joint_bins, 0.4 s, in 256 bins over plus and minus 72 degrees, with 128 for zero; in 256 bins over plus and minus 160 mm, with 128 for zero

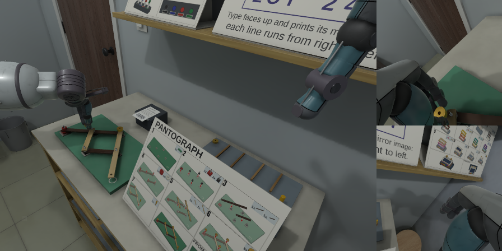R joints 149 38 -81 117 -92 115 -78, 590 -99 522, 0 -1 -100, 87 -50 0, 119, tips 21 -14 152, 30 130 154, 6 130 155. L joints 139 111 -120 126 42 -96 104, 402 690 88, 0 0 -100, -4 -100 0, 17, tips 21 -37 153, 34 -74 155, 9 -75 154. Torso joints 435. Base. Camera 334 -136 609, 48 66 -58, 83 -56 6

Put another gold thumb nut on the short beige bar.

128 128 128 128 128 128 128 255 128 128 128 128 128 128 128 128 128 127 125 126 126 128 130 130 5 128 128 128 128 128 128 128 128 128 128 128 128 128
